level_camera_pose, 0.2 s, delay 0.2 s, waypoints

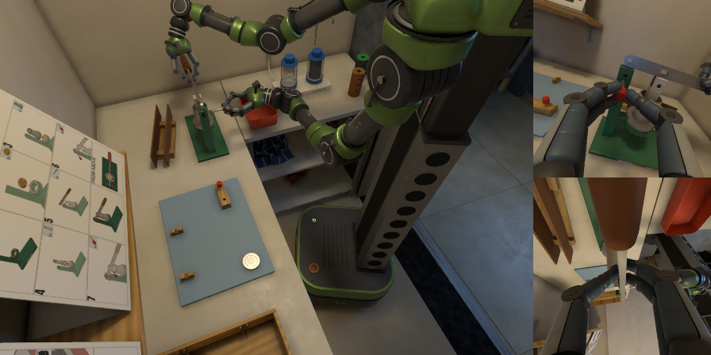R -304 744 1046, 30 85 -44, 90 -11 41, 2, tips 0 -11 144, 12 8 146, -12 8 146. L -162 779 918, -90 2 -43, -42 -18 89, 5, tips 0 12 145, 12 -9 146, -12 -12 146. Base. Camera 993, -2 80 60, 100 2 0
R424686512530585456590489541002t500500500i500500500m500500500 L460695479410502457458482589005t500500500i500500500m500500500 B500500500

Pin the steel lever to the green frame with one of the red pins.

R424688512530585456590489541000t500523488i500479489m500477487 L460695479410502457457482589000t500484493i500510496m500518492 B500501500
